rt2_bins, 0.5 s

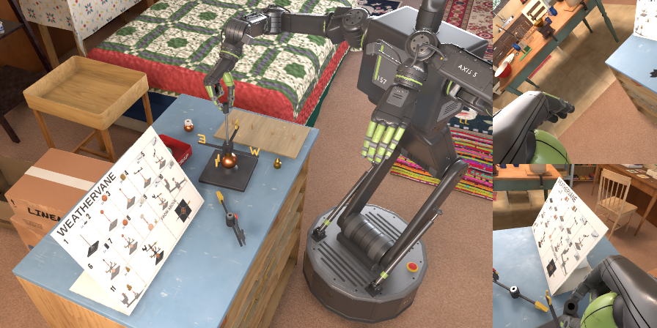R 511 -279 275, 6 48 -88, 99 -14 -1, 5, tips 15 31 124, 16 58 125, 7 45 62, -10 43 56, -22 42 51. L 383 178 390, 0 0 -100, -95 -31 0, 96, tips 15 12 123, 21 -106 124, 4 -106 125, -13 -107 122, -28 -104 102. Base. Camera 1077 639 1059, -42 -59 -69, -81 58 -1

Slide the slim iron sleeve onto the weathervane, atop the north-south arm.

0 127 129 79 128 128 126 255 128 128 128 128 128 128 128 128 128 128 128 128 128 128 128 128 128 128 128 128 128 0 128 128 128 128 128 128 128 128 128 128 128 128 128 128 128 128 128 128
